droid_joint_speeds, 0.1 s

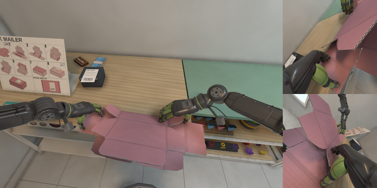R joints 63 46 -81 91 117 -55 -72, 428 -103 27, -1 20 -98, -15 97 20, 96, tips 13 -11 123, 20 110 123, 4 106 125, -13 106 121, -28 104 102. L joints 67 80 -97 119 63 -29 13, 391 281 17, 1 -2 -100, -81 58 -2, 83, tips 15 2 124, 21 -96 125, 4 -95 126, -12 -96 122, -27 -96 107. Torso joints 423. Base. Head 7 48. Camera 94 7 571, 66 8 -74, 12 -99 0

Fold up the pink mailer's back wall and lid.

[0.03, -0.02, -0.03, 0.01, -0.07, 0.00, 0.09, 0.06, 0.000, 0.000, 0.000, 0.000, 0.000, 0.000, 0.000, 0.000, 0.000, 0.000, 0.000, 0.000, 0.000, 0.000, 0.000, 0.00, 0.00, 0.00, 0.00, 0.00, 0.00, 0.00, 0.28, 0.000, 0.000, 0.000, 0.000, 0.000, 0.000, 0.000, 0.000, 0.000, 0.000, 0.000, 0.000, 0.000, 0.000, 0.000, 0.000, 0.000, 0.000, 0.00, 0.00, 0.00]
